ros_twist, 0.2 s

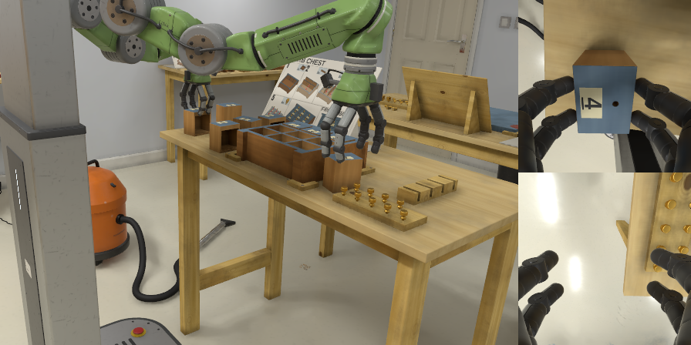R 324 -512 173, 0 0 -100, 100 5 0, 87, tips 19 -51 147, 18 51 146, -18 52 147, -18 -52 147. L 476 312 85, 0 0 -100, 14 -99 0, 54, tips 18 34 147, 18 -35 147, -18 -35 147, -18 35 146. Base. Camera -399 -1126 435, 59 74 -32, 79 -62 4

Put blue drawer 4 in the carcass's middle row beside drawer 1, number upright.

right_twist: {linear: {x: 0.000, y: 0.000, z: 0.000}, angular: {x: 0.00, y: 0.00, z: 0.00}}
right_gripper: {position: 0.087}
right_thumb: {thumb_x: 0.000, thumb_y: 0.000, thumb_z: 0.000}
right_index: {index_x: 0.000, index_y: 0.000, index_z: 0.000}
right_middle: {middle_x: 0.000, middle_y: 0.000, middle_z: 0.000}
right_ring: {ring_x: 0.000, ring_y: 0.000, ring_z: 0.000}
left_twist: {linear: {x: 0.001, y: -0.002, z: 0.002}, angular: {x: 0.00, y: 0.00, z: 0.00}}
left_gripper: {position: 0.039}
left_thumb: {thumb_x: 0.000, thumb_y: 0.002, thumb_z: -0.002}
left_index: {index_x: 0.000, index_y: 0.009, index_z: -0.002}
left_middle: {middle_x: 0.000, middle_y: 0.010, middle_z: -0.002}
left_ring: {ring_x: 0.000, ring_y: -0.018, ring_z: -0.002}
cmd_vel: {linear: {x: 0.000, y: 0.000}, angular: {z: 0.00}}
